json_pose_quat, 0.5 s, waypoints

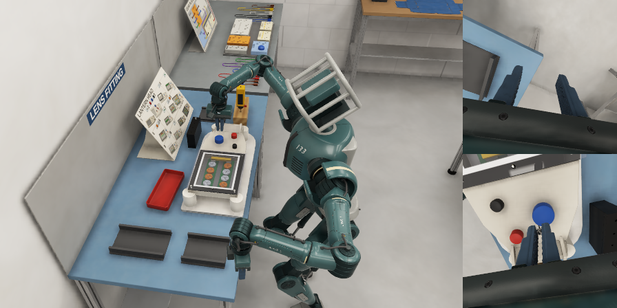R 391 -319 178, 1 -1 -100, 96 -27 1, 8. L 398 415 174, 1 -1 -100, 5 100 -1, 50. Base. Camera 497 1135 1364, -8 -73 -68, -99 13 -2
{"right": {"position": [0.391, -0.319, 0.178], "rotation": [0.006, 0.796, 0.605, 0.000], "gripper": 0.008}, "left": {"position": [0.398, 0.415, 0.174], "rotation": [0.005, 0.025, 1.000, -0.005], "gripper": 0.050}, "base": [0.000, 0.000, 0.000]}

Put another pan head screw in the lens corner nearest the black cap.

{"right": {"position": [0.322, -0.224, 0.163], "rotation": [0.001, 0.799, 0.601, 0.002], "gripper": 0.000}, "left": {"position": [0.399, 0.415, 0.175]}}
